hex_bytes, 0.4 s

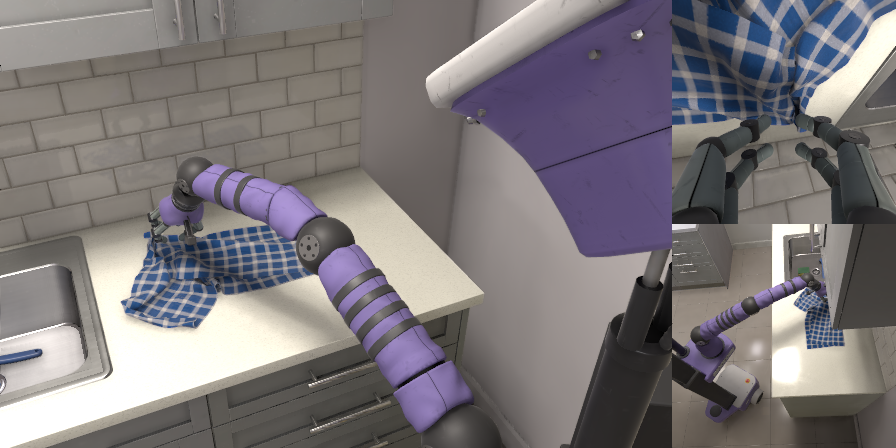R -366 850 1211, -39 81 43, -87 -17 -47, 25, tips 18 -21 147, 18 21 147, -18 20 147, -18 -21 147. Camera 1860, 0 57 82, 100 0 0

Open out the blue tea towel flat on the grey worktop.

96346D5DE9119F17EFCAC800800800800800800800800800800800800
